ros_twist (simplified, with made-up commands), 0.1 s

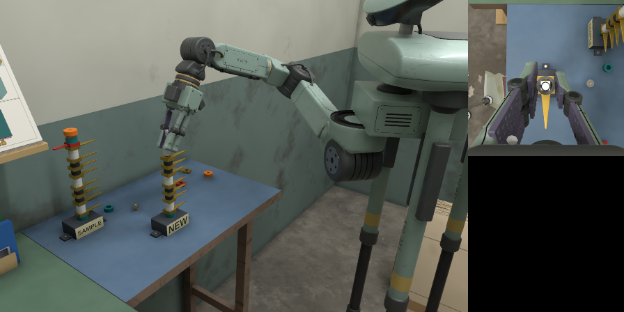R 690 3 248, 26 42 -87, 85 -53 0, 20. Base. Camera 459 923 608, 6 -92 -39, -100 -8 3

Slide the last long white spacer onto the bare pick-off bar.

twist: {linear: {x: 0.000, y: -0.002, z: -0.004}, angular: {x: 0.00, y: 0.00, z: 0.00}}
gripper: {position: 0.038}
cmd_vel: {linear: {x: 0.000, y: 0.000}, angular: {z: 0.00}}
